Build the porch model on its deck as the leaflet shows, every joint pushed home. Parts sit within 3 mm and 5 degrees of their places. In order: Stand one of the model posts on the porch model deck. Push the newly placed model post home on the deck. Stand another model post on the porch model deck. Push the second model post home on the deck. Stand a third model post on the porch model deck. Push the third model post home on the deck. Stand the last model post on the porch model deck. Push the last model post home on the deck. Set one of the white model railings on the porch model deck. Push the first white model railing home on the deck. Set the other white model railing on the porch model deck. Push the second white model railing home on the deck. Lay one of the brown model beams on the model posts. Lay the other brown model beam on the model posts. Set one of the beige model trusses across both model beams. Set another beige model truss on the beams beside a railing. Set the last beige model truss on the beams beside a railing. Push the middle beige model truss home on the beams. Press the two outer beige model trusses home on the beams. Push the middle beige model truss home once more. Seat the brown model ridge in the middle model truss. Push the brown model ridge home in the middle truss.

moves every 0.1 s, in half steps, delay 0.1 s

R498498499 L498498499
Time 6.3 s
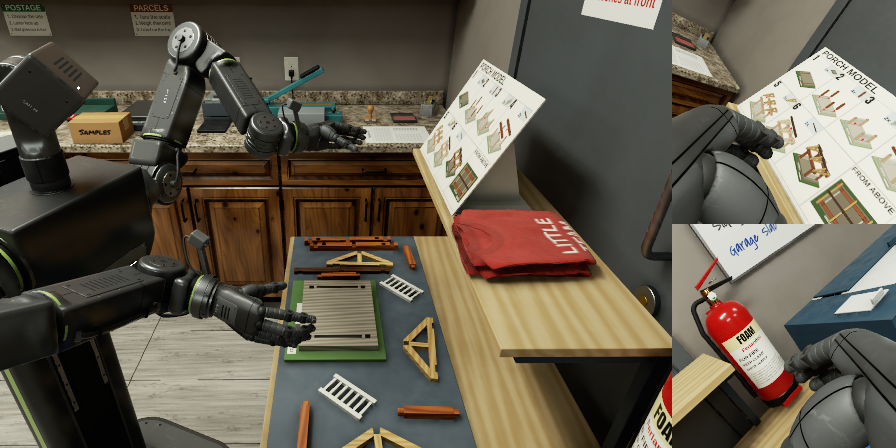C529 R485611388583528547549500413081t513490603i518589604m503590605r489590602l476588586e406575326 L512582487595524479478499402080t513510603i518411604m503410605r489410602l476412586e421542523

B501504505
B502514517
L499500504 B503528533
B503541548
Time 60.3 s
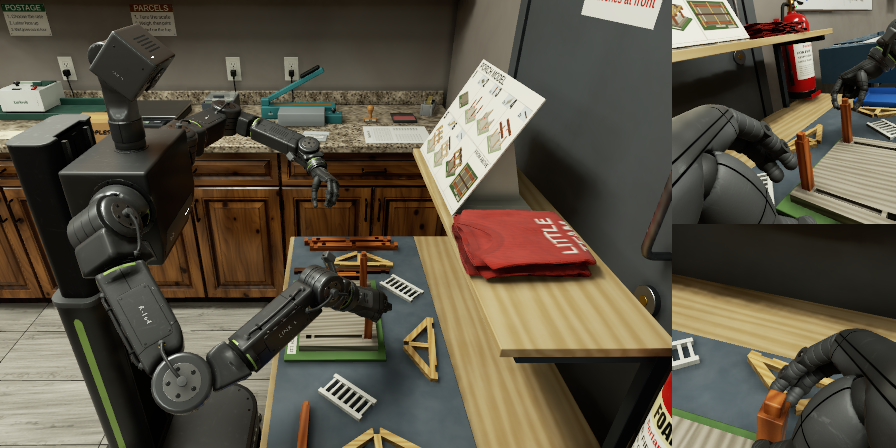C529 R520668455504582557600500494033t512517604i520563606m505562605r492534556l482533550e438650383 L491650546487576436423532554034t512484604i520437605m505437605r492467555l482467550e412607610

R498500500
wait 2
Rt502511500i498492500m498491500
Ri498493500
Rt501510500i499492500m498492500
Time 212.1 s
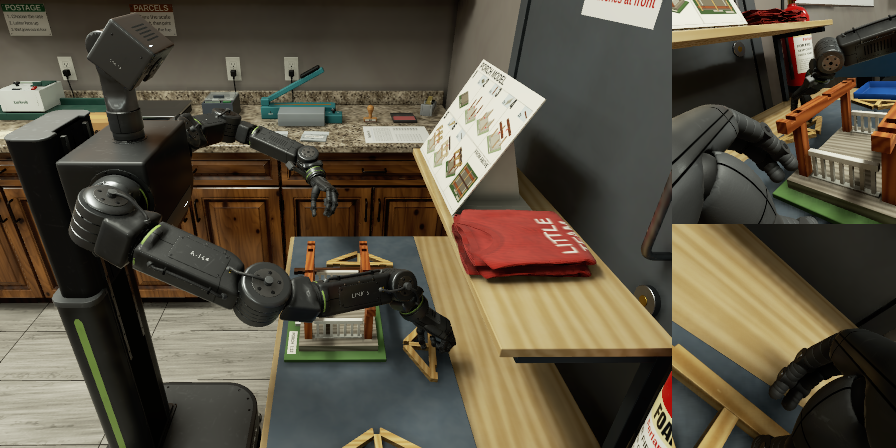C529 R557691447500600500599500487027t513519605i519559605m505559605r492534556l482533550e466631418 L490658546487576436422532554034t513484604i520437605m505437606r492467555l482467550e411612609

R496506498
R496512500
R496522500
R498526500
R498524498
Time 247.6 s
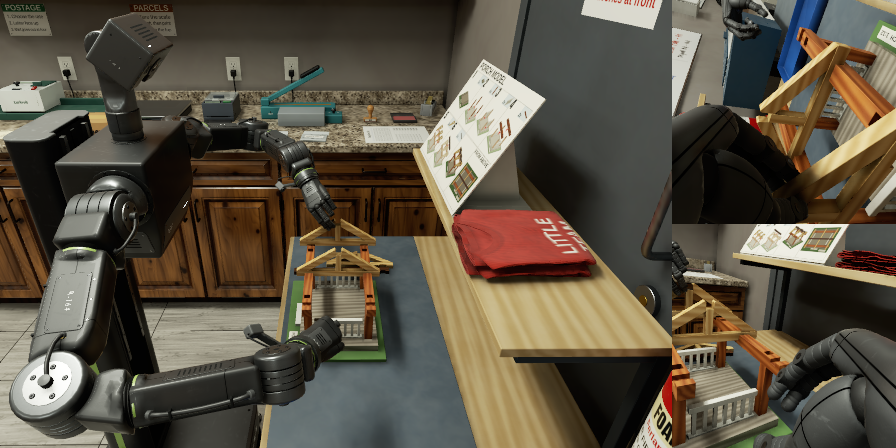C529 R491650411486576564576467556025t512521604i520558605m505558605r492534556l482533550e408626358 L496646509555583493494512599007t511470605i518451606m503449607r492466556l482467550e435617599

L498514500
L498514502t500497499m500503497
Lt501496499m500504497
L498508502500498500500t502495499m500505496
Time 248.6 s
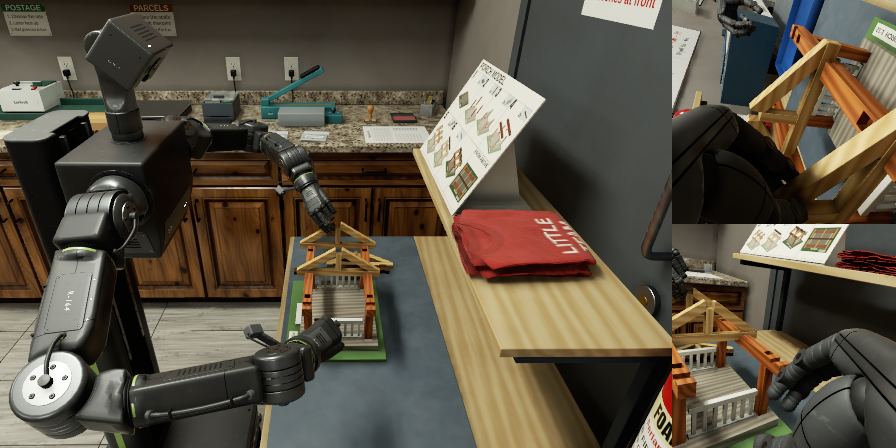C529 R491650411486576564576467556025t512521604i520558605m505558605r492534556l482533550e408626358 L496649509555583494493512599007t510471605i518452606m503450605r492466556l482467550e434618599

L498500498t503495498
L498500498504500500500t504492498m502502501
Lt505488497
L496500500t506485496m501503499
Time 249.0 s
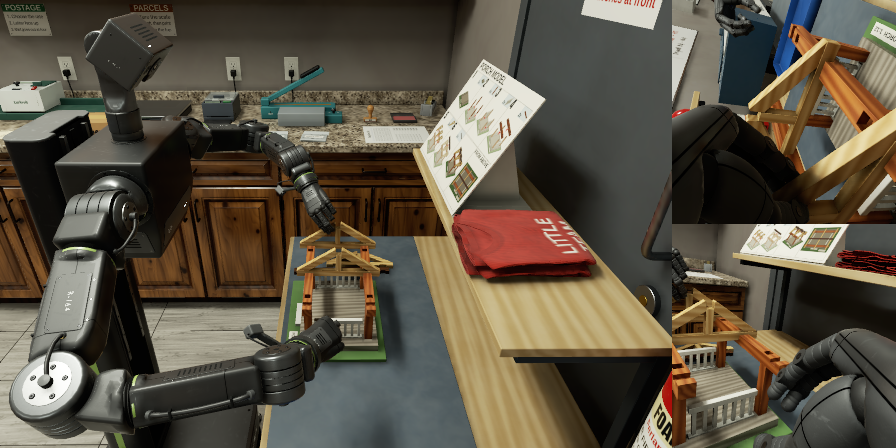C529 R491650411486576564576467556025t512521604i520558605m505558605r492534556l482533550e408626358 L496649509555583495493510599008t511473605i518453606m504450606r492466556l482467550e435618598

Lt507482494m499503497
hold
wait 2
R498494500 Lt502499500i500505498m500501500
R498492500 L498500500t501500500i500502499
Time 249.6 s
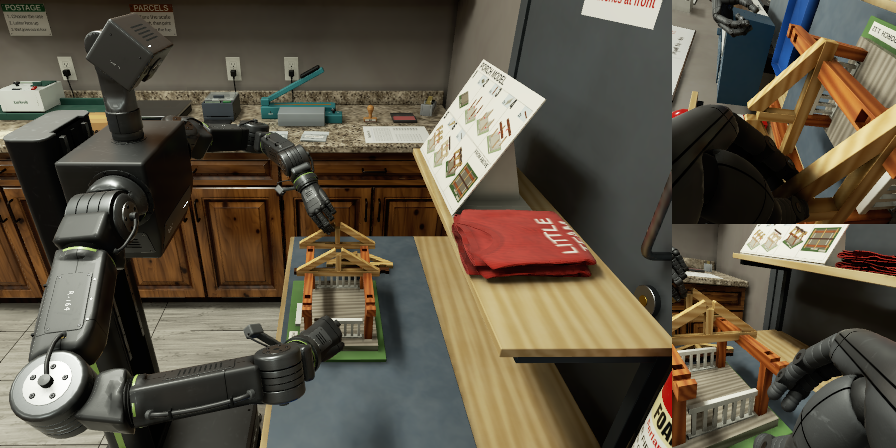C529 R491650411486576564576467556025t512521604i520558605m505558605r492534556l482533550e408626358 L496649509555583496493509599008t512471605i518451606m503449605r492466556l482467550e435618598

R498496500 Lt500501500i500499500m500499500
R498502500 L498498502
R498504502 L490486502t500500499i499497501m500497500
L482474502t500501500i499497500m500497500
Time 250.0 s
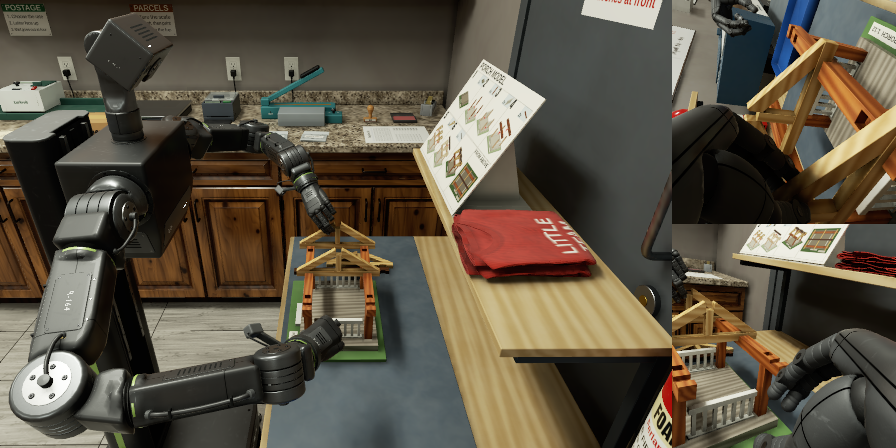C529 R491650411486576564576467556025t512521604i520558605m505558605r492534556l482533550e408626358 L496649509555583496493509599011t512473605i518450606m503449606r492466556l482467550e435618598

L478468504494496506500t500505500i499493500m500494500
L480468510488492512500t501510500i501489499m501490500
L486476516482488520500t501508500i502491499m501493500
L492484520480486526500i502495499m501497499
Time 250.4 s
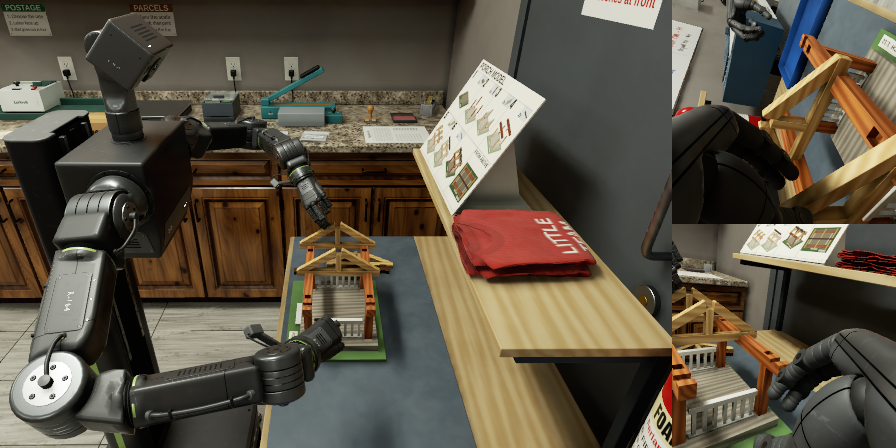C529 R491650411486576564576467556025t512521604i520558605m505558605r492534556l482533550e408626358 L493644510552585494490513599025t512479605i517442606m504440606r492466556l482467550e434616600

L498492528476484530500i502499500m501500500
L500496534474482532500
L500500542474482532500
L500502546474482532500
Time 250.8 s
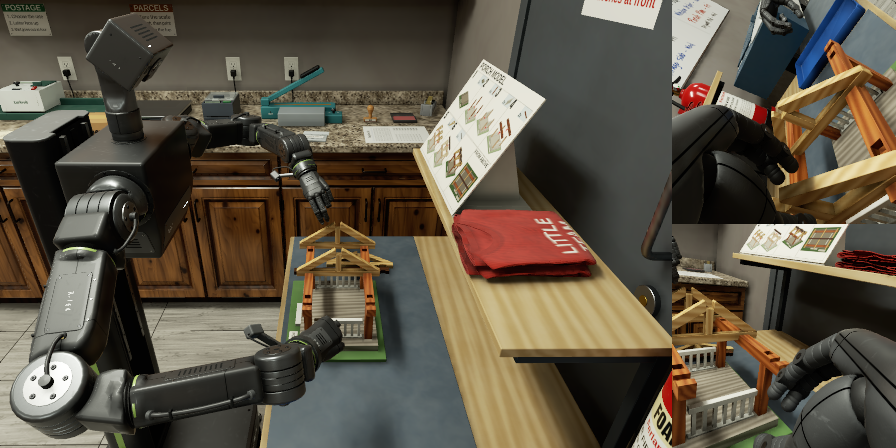C529 R492650411486576564576467556025t512521604i520558605m505558605r492534556l482533550e408626358 L492643515535592484476525594030t512482605i520439606m505439606r492466556l482467550e428613603

L498504552474482532500
L498504556474482532500
L500504558474482532500
L500504560474482532500
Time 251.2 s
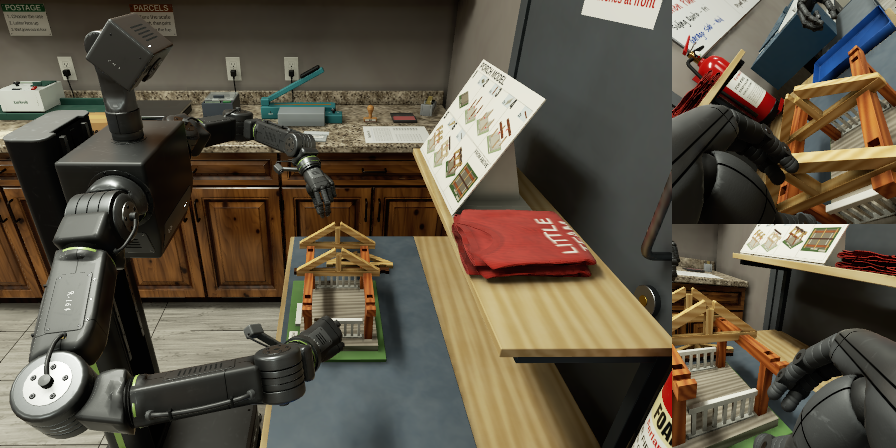C529 R491650411486576564576467556025t512521604i520558605m505558605r492534556l482533550e408626358 L491644523521594474462532587030t512482605i520439606m505439606r492466556l482467550e422611606

L500506560474482532500
L498506560474482532500
L498508560474482532500
L498508558474482532500
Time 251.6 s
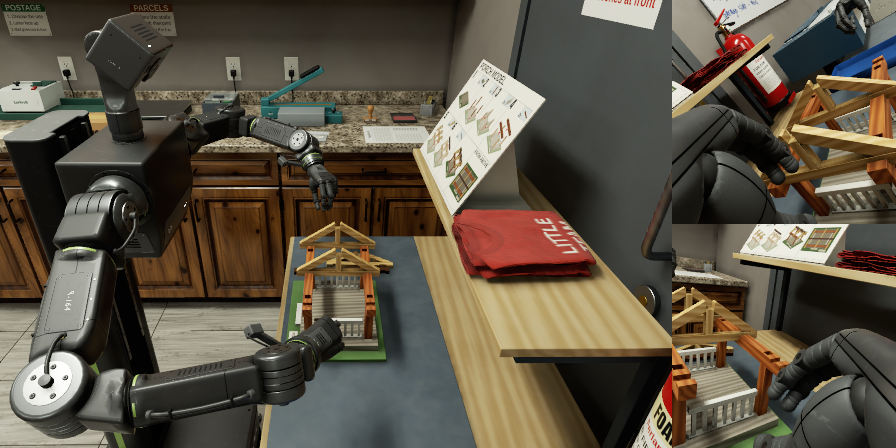C529 R491650411486576564576467556025t512521604i520558605m505558605r492534556l482533550e408626358 L491645534505591459445537575030t512482605i520439606m505439606r492466556l482467550e415609609

L500512554474482532500
L498514548474482532500
L498516544474482532500
L498518540476484530500
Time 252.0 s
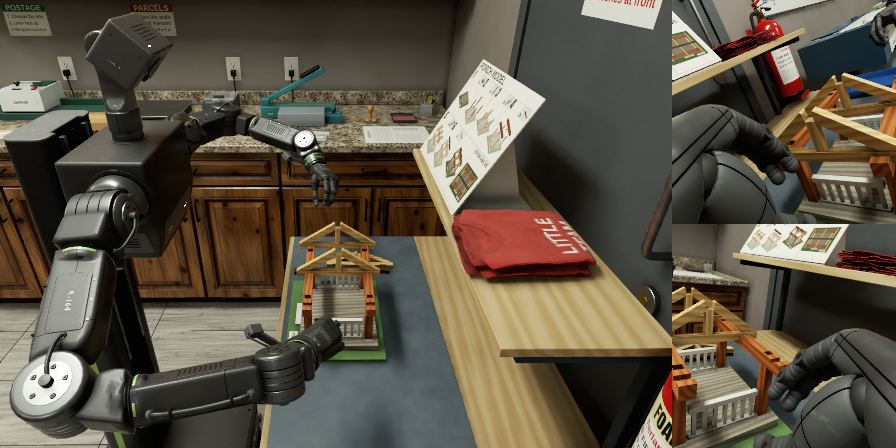C529 R491650411486576564576467556025t512521604i520558605m505558605r492534556l482533550e408626358 L491647542493583445430536562030t512482605i520439606m505439606r492466556l482467550e411608609

L498518532480486524500
L498518522486490518500
L498512512
hold
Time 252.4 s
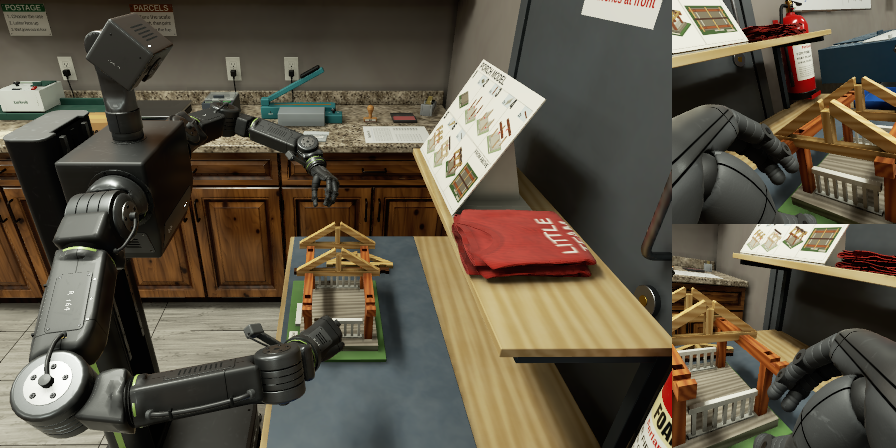C529 R491650411486576564576467556025t512521604i520558605m505558605r492534556l482533550e408626358 L490650546487576436422532554030t512482605i520439606m505439606r492466556l482467550e411608609

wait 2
R498498500 L498498500
R498488500e502490500 L498488500e504486500
R498472500e502474500 L498472500e502470500
R498454500e502458500 L498454500e502454500
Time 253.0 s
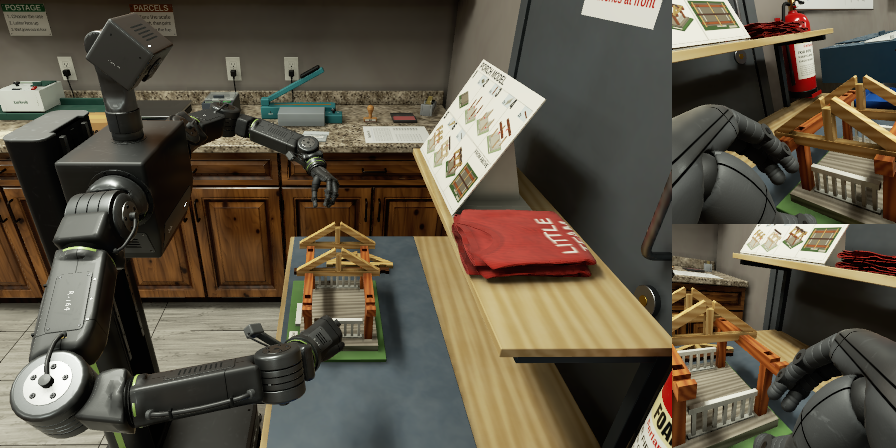C529 R492649411486576564576467556025t512521604i520558605m505558605r492534556l482533550e408624358 L490649546487576436422532554030t512482605i520439606m505439606r492466556l482467550e411606610

R498442500e502448500 L498442500e500448500
R498438500e502446500 L498438500e500446500
R498444500e502448500 L498446500e502448500
R498460500e502456502 L498460500e504456498
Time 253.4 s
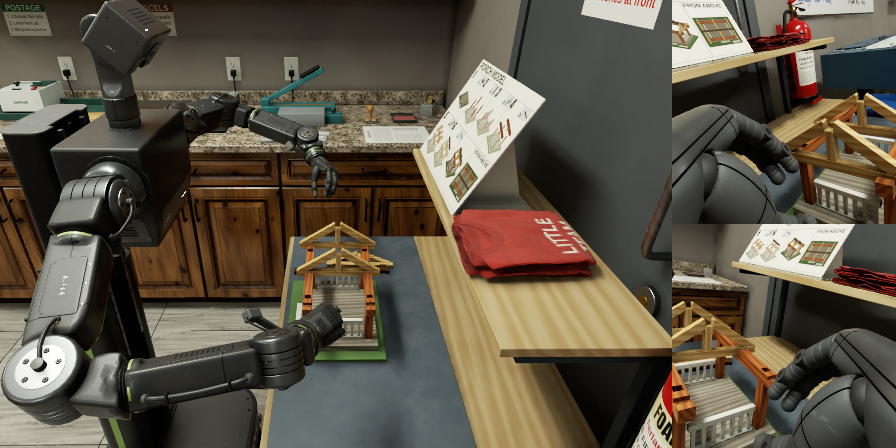C529 R492641411486576564576467556025t512521604i520558605m505558605r492534556l482533550e408617358 L490641546487576436422532554030t512482605i520439606m505439606r492466556l482467550e411599610

Re502474502
hold
hold
hold
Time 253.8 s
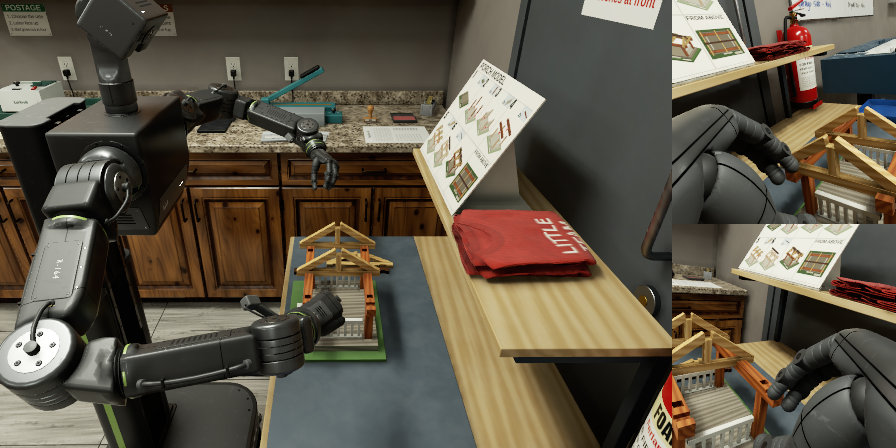C529 R492636411486576564576467556025t512521604i520558605m505558605r492534556l482533550e408612358 L490636546487576436422532554030t512482605i520439606m505439606r492466556l482467550e411594609

L498498500
hold
R496500500
R496512500 L500502500506502498500
R496530498500500502500 L504510500512506494500
R496550498 L512532498524510490500
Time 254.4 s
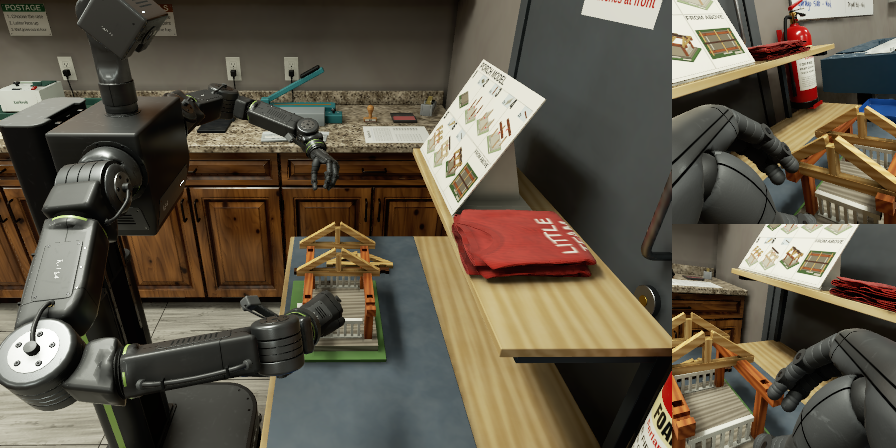C529 R491637411486576564576467556025t512521604i520558605m505558605r492534556l482533550e408613358 L491636546487577438423532555030t512482605i520439606m505439606r492466556l482467550e411594609

R496566498 L522558498532514488500
R498562500 L532584498538516486500
R498548500 L540602502540516486500
R498526500498498500500 L544614502540516486500
